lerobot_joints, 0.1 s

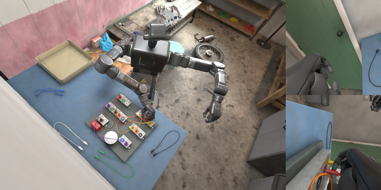R joints 122 13 -120 108 25 -46 44, 569 70 72, 80 -12 -59, 20 98 8, 1, tips 17 35 106, 20 56 108, 7 45 63, -10 43 56, -22 42 51. L joints 130 88 -101 103 90 -48 19, 534 440 192, 37 -21 -90, -92 -1 -38, 11, tips 18 -29 106, 18 -65 108, 6 -44 74, -10 -40 66, -21 -39 60. Torso joints 185. Base. Camera 1010 -29 1103, -53 3 -85, -15 98 13
{"right_j1.pos": 122.0, "right_j2.pos": 13.0, "right_j3.pos": -119.6, "right_j4.pos": 108.0, "right_j5.pos": 24.5, "right_j6.pos": -46.1, "right_j7.pos": 44.0, "right_grip.pos": 1, "right_thumb_x.pos": 16.8, "right_thumb_y.pos": 34.7, "right_thumb_z.pos": 106.0, "right_index_x.pos": 19.8, "right_index_y.pos": 56.3, "right_index_z.pos": 108.2, "right_middle_x.pos": 6.6, "right_middle_y.pos": 45.4, "right_middle_z.pos": 62.7, "right_ring_x.pos": -9.9, "right_ring_y.pos": 43.4, "right_ring_z.pos": 55.7, "right_little_x.pos": -22.0, "right_little_y.pos": 41.9, "right_little_z.pos": 50.7, "left_j1.pos": 130.0, "left_j2.pos": 88.2, "left_j3.pos": -101.3, "left_j4.pos": 103.1, "left_j5.pos": 89.6, "left_j6.pos": -48.4, "left_j7.pos": 19.1, "left_grip.pos": 11, "left_thumb_x.pos": 17.7, "left_thumb_y.pos": -28.9, "left_thumb_z.pos": 106.4, "left_index_x.pos": 17.7, "left_index_y.pos": -65.4, "left_index_z.pos": 107.7, "left_middle_x.pos": 6.5, "left_middle_y.pos": -43.5, "left_middle_z.pos": 74.0, "left_ring_x.pos": -10.1, "left_ring_y.pos": -40.0, "left_ring_z.pos": 65.9, "left_little_x.pos": -21.4, "left_little_y.pos": -38.9, "left_little_z.pos": 59.8, "t1.pos": 184.7, "forward.pos": 0.0, "left.pos": 0.0, "turn_left.pos": 0.0}

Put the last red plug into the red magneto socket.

{"right_j1.pos": 121.6, "right_j2.pos": 13.0, "right_j3.pos": -119.8, "right_j4.pos": 107.8, "right_j5.pos": 24.0, "right_j6.pos": -46.1, "right_j7.pos": 44.0, "right_grip.pos": 0, "right_thumb_x.pos": 20.8, "right_thumb_y.pos": 57.8, "right_thumb_z.pos": 91.0, "right_index_x.pos": 23.9, "right_index_y.pos": 34.3, "right_index_z.pos": 91.2, "right_middle_x.pos": 6.6, "right_middle_y.pos": 45.0, "right_middle_z.pos": 63.7, "right_ring_x.pos": -10.3, "right_ring_y.pos": 42.8, "right_ring_z.pos": 55.9, "right_little_x.pos": -21.4, "right_little_y.pos": 41.4, "right_little_z.pos": 51.7, "left_j1.pos": 130.0, "left_j2.pos": 88.2, "left_j3.pos": -101.3, "left_j4.pos": 103.1, "left_j5.pos": 89.6, "left_j6.pos": -48.4, "left_j7.pos": 19.1, "left_grip.pos": 11, "left_thumb_x.pos": 17.7, "left_thumb_y.pos": -29.1, "left_thumb_z.pos": 106.4, "left_index_x.pos": 17.6, "left_index_y.pos": -65.9, "left_index_z.pos": 107.9, "left_middle_x.pos": 6.5, "left_middle_y.pos": -43.6, "left_middle_z.pos": 74.2, "left_ring_x.pos": -10.2, "left_ring_y.pos": -40.4, "left_ring_z.pos": 65.4, "left_little_x.pos": -20.7, "left_little_y.pos": -39.0, "left_little_z.pos": 59.1, "t1.pos": 184.6, "forward.pos": 0.1, "left.pos": 0.2, "turn_left.pos": 0.0}
